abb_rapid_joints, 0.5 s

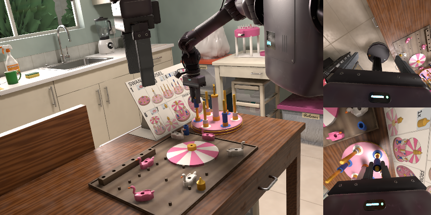R joints 72 95 -106 61 -60 17 26, 237 -722 132, -1 0 -100, 56 -83 0, 22. L joints 149 30 -126 106 -77 47 167, 444 159 478, 0 0 -100, 21 -98 0, 110. Torso joints 806. Base. Camera 424 702 586, -1 -95 -31, -99 6 -13
T_ROB_R: MoveAbsJ [72.5,95.1,-106.4,61.1,-60.5,16.9,26.4], vmax, fine, tool0;
T_ROB_R: g_MoveTo 21.5;
T_ROB_L: MoveAbsJ [149.2,30.2,-126.5,105.9,-76.5,46.5,166.7], vmax, fine, tool0;
T_ROB_L: g_MoveTo 110.0;
Set_torso [806.3];
Set_base [0.0,0.0,0.0];

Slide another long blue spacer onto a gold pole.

T_ROB_R: MoveAbsJ [66.0,89.4,-113.0,57.6,-47.8,22.7,33.3], vmax, fine, tool0;
T_ROB_R: g_MoveTo 0.3;
T_ROB_L: MoveAbsJ [149.3,30.3,-126.4,106.0,-76.5,46.5,166.7], vmax, fine, tool0;
Set_base [0.1,0.0,0.0];
